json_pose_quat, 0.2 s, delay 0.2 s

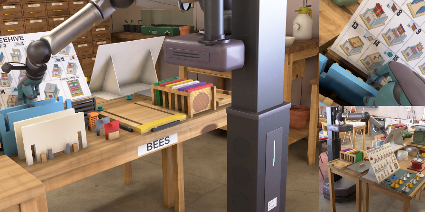R 548 457 123, 0 1 -100, 100 0 0, 17, tips 15 29 124, 25 61 126, 7 62 125, -10 41 61, -21 40 56. Base. Camera -789 968 501, 74 -62 -28, -65 -76 -5
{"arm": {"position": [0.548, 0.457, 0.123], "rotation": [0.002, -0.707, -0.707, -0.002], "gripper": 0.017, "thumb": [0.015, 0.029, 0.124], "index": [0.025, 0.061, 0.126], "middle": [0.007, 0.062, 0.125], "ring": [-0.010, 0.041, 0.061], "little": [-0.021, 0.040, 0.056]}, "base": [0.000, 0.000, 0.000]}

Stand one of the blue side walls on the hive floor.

{"arm": {"position": [0.548, 0.456, 0.210], "rotation": [0.002, -0.707, -0.707, -0.003], "gripper": 0.002, "thumb": [0.018, 0.055, 0.115], "index": [0.022, 0.047, 0.120], "middle": [0.006, 0.050, 0.120], "ring": [-0.010, 0.041, 0.058], "little": [-0.021, 0.041, 0.053]}}
